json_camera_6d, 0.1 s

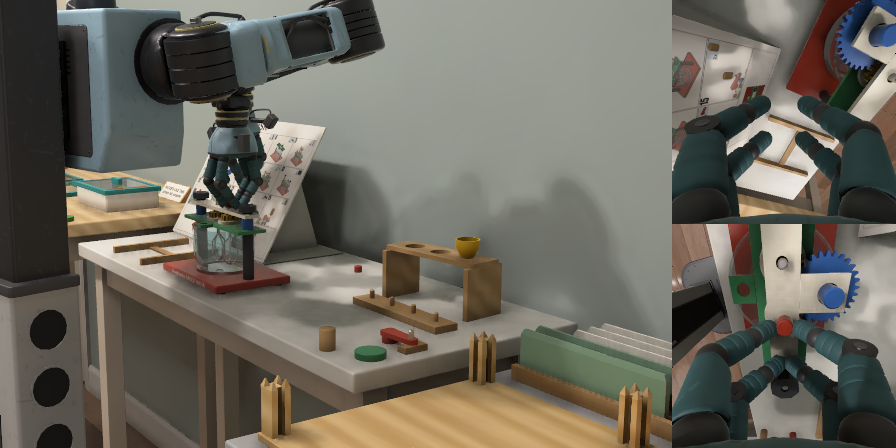R -184 -43 1773, 0 98 18, 84 -10 53, 11, tips 18 -13 131, 19 15 131, -19 8 130, -19 -5 130. L -189 -93 1932, 0 98 18, -55 15 -82, 22, tips 19 19 131, 19 -19 131, -19 -19 131, -19 19 131. Base. Camera 430, 0 -98 -18
{"right": {"position": [-0.184, -0.043, 1.773], "rotation": [-0.538, -0.150, 0.830, 0.843, -0.098, 0.528], "gripper": 0.011, "thumb": [0.018, -0.013, 0.131], "index": [0.019, 0.015, 0.131], "middle": [-0.019, 0.008, 0.130], "ring": [-0.019, -0.005, 0.130]}, "left": {"position": [-0.189, -0.093, 1.932], "rotation": [0.833, 0.100, -0.544, -0.553, 0.153, -0.819], "gripper": 0.022, "thumb": [0.019, 0.019, 0.131], "index": [0.019, -0.019, 0.131], "middle": [-0.019, -0.019, 0.131], "ring": [-0.019, 0.019, 0.131]}, "base": [0.000, 0.000, 0.000]}

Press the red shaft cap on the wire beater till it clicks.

{"right": {"position": [-0.184, -0.046, 1.773], "rotation": [-0.537, -0.150, 0.830, 0.843, -0.099, 0.528], "gripper": 0.000, "thumb": [0.018, -0.010, 0.129], "index": [0.019, 0.009, 0.129], "middle": [-0.019, 0.004, 0.128], "ring": [-0.019, -0.001, 0.128]}, "left": {"position": [-0.189, -0.093, 1.932], "rotation": [0.833, 0.101, -0.544, -0.553, 0.153, -0.819], "gripper": 0.022, "thumb": [0.019, 0.019, 0.131], "index": [0.019, -0.019, 0.131], "middle": [-0.019, -0.019, 0.131], "ring": [-0.019, 0.019, 0.131]}, "base": [0.000, 0.000, 0.000]}
